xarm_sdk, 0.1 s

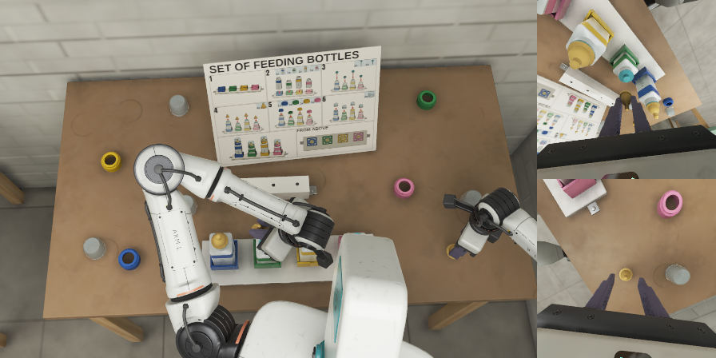R 478 -206 67, 0 1 -100, 97 -23 0, 54. L 320 245 175, 13 49 -86, -97 24 -1, 21. Base. Camera -46 70 1446, 35 14 -93, 34 -94 -1
right.set_servo_cartesian([478.5, -206.3, 67.4, -180.0, -0.3, 76.7])
right.set_gripper_position(359)
left.set_servo_cartesian([319.6, 244.7, 174.6, -179.5, 30.6, -103.5])
left.set_gripper_position(139)
base.move(0.0, 0.0, 0.0)

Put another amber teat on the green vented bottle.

right.set_servo_cartesian([479.4, -209.0, 66.4, -180.5, 0.1, 76.6])
left.set_servo_cartesian([308.6, 222.6, 154.6, -180.0, 29.8, -103.6])
left.set_gripper_position(103)
